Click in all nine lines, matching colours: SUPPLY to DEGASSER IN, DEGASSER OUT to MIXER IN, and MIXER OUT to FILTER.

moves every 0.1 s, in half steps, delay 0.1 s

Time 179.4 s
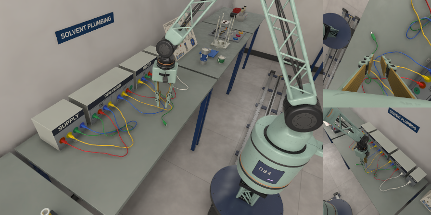C540 R511687477500600501400500503030e578508452

R514504421497436499500
R511504429496444497500
R510502440496454497500
R507502464496472500500
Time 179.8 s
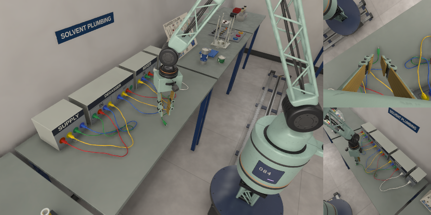C540 R514688461500600502408501460030e578506444

R501500484496486500500
R500500496
hold
R500500500
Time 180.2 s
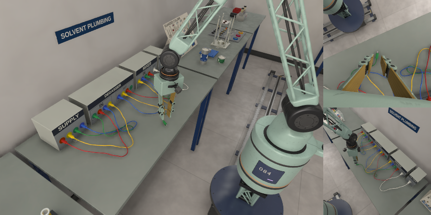C540 R514688459500600500411500454030e578506443

R500500500
hold
hold
R499508503
R498520505
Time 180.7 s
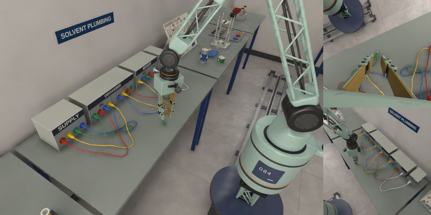C540 R514688459500600500411500454030e578506444

R495536509500502500500
R496546511
R495546509
R500540504
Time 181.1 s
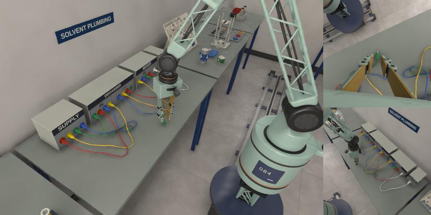C540 R513696461501600500411500455030e571511446

R499526503
R500512500
R500504500
hold
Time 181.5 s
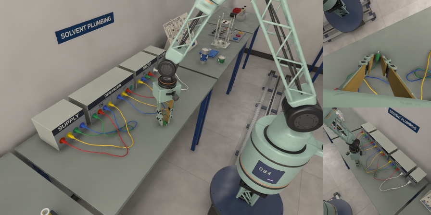C540 R513701461500600500411500455030e568513447

hold
R500500500500502500470
hold
hold
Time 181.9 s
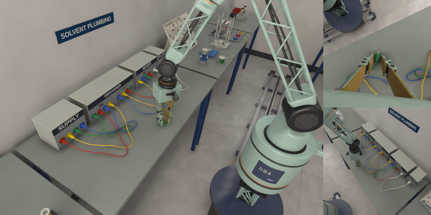C540 R513701461500600500410500456019e568513447

hold
hold
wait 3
R500492500
R500482500
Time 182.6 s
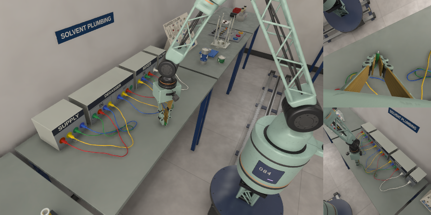C540 R513701461500600500410500456012e568513447

R500460500
R498444501
R496434506500508500500
R490438516500522500500
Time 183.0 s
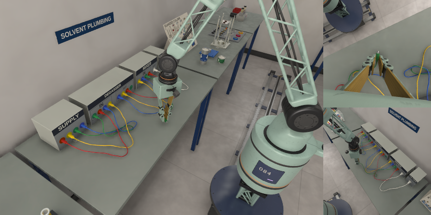C540 R513691462499600500410500457012e577507445

R480456529499540498500
R473478541499554498500
R466494551499564498500
R465498552500568500500
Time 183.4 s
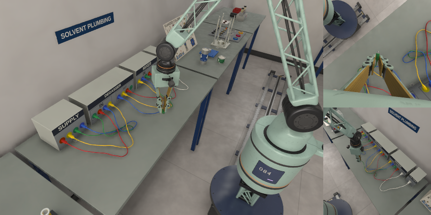C540 R508683469500600499401500489012e578507449

R465504552503568501500
R466502551503568501500
R467500553503568501500
R466500554503568501500
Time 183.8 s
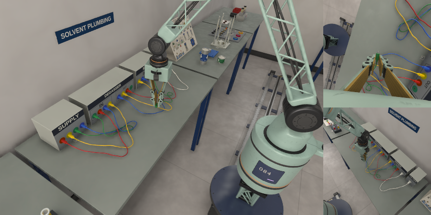C540 R500683480501600499409501541012e573511455

R465500552503570501500
R466500551504568503500
R466502551503568501500
R466500551503568501500
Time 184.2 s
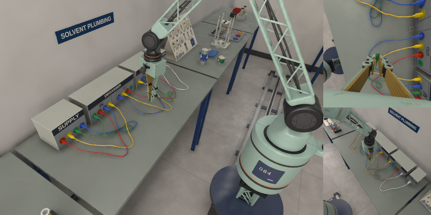C540 R493683492501600499443501582012e569516461

R465502552503568501500
R466500551503570501500
R465500552503570501500
R465502552502568504500
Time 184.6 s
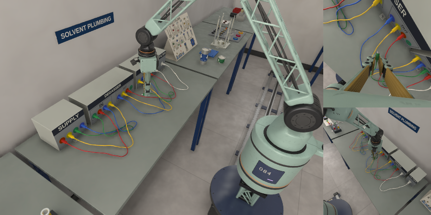C540 R485683503501600499493501600012e564521468

R466500551502566504500
R469502548503562501500
R469508541503550501500
R468518535503536501500
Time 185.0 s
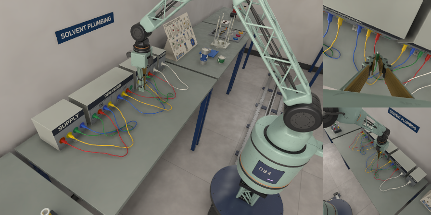C540 R478683514501600499541500591012e560527474

R467526529501520502500
R468532522501506502500
R477526513
R487514506
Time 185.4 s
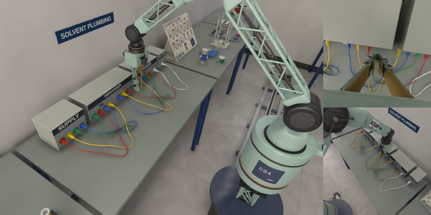C540 R471689520501600499552500585012e554535478

R495504503
R498504501501500502500
hold
hold
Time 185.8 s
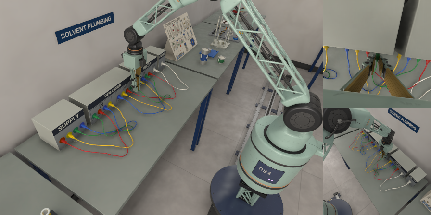C540 R470691521500600500552500585012e554535478

hold
R495498504
R490498507
R490500507
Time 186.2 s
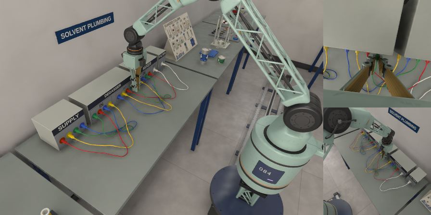C540 R469690521500600500552500585012e553535478

R490502507
R488500508
R485500509
R481500511
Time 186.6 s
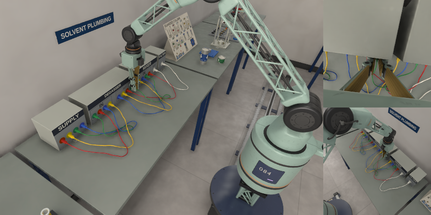C540 R467691523501600499552500585012e551538479

R481498511
R481500511
R488500508
hold
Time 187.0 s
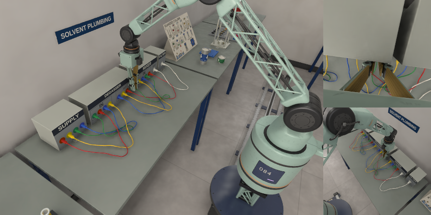C540 R466691523502600499552500585012e550539480

hold
R495500503
R500500500
R502498499
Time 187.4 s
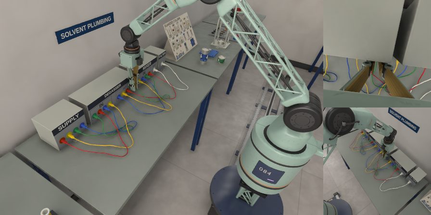C540 R466691523500600500552500585012e551538479

hold
hold
R502498499500500500518
hold
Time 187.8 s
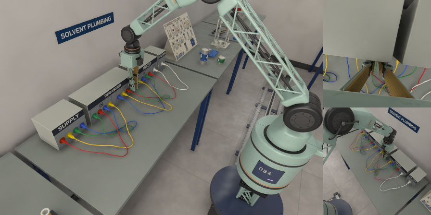C540 R466691523500600500552500585012e551538479

hold
hold
hold
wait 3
R504498498
